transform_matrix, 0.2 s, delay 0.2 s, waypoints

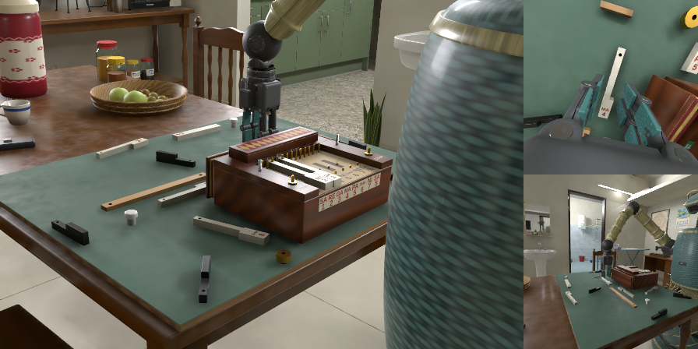R 744 -267 72, 1 0 -100, -100 4 -1, 34. Base. Camera -169 682 508, 64 -68 -36, -72 -70 3
matrix: -0.044 -0.999 0.015 0.744 -0.999 0.044 -0.001 -0.267 0.001 -0.015 -1.000 0.072; gripper: 0.034
base: 0.000 0.000 0.000

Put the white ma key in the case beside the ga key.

matrix: -0.041 -0.999 0.016 0.744 -0.999 0.041 -0.001 -0.267 0.000 -0.016 -1.000 0.066; gripper: 0.030
